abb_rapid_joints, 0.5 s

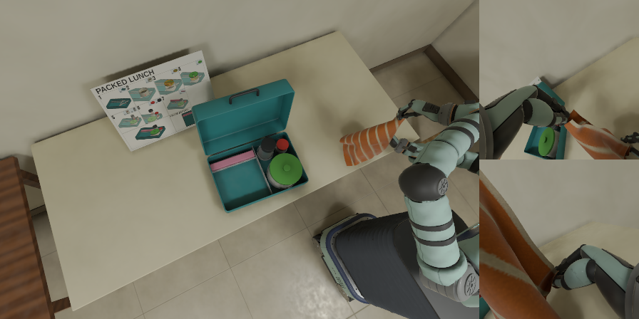R joints 43 34 -46 111 3 -50 148, 562 5 864, 37 88 -28, 92 -39 0, 0, tips 12 33 106, 18 41 105, 4 41 106. L joints 132 40 -87 95 122 -126 152, 545 32 1097, 15 9 -98, -86 -49 -17, 0, tips 12 -38 105, 19 -41 105, 4 -39 105. Torso joints 171. Base. Camera 434 729 1823, 27 -18 -95, -44 -90 5
T_ROB_R: MoveAbsJ [42.6,33.7,-46.4,111.1,3.2,-50.0,148.2], vmax, fine, tool0;
T_ROB_R: g_MoveTo 0.0;
T_ROB_R: Set_thumb [12.2,32.6,105.5];
T_ROB_R: Set_index [17.8,41.3,105.2];
T_ROB_R: Set_middle [4.1,41.4,106.4];
T_ROB_L: MoveAbsJ [131.7,39.9,-86.5,95.1,121.6,-125.6,151.6], vmax, fine, tool0;
T_ROB_L: g_MoveTo 0.0;
T_ROB_L: Set_thumb [12.1,-38.0,104.7];
T_ROB_L: Set_index [19.4,-41.1,105.2];
T_ROB_L: Set_middle [4.1,-38.6,104.8];
Set_torso [171.5];
Set_base [0.0,0.0,0.0];

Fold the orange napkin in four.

T_ROB_R: MoveAbsJ [54.4,47.9,-51.4,116.9,22.8,-51.0,137.0], vmax, fine, tool0;
T_ROB_R: Set_thumb [14.4,49.6,99.6];
T_ROB_R: Set_index [16.8,32.8,101.7];
T_ROB_R: Set_middle [4.2,35.4,103.3];
T_ROB_L: MoveAbsJ [126.7,46.5,-78.9,100.8,115.9,-121.9,137.8], vmax, fine, tool0;
T_ROB_L: Set_thumb [14.5,-51.2,99.9];
T_ROB_L: Set_index [16.9,-32.1,101.2];
T_ROB_L: Set_middle [3.8,-34.8,103.2];
Set_base [0.0,-0.1,0.0];
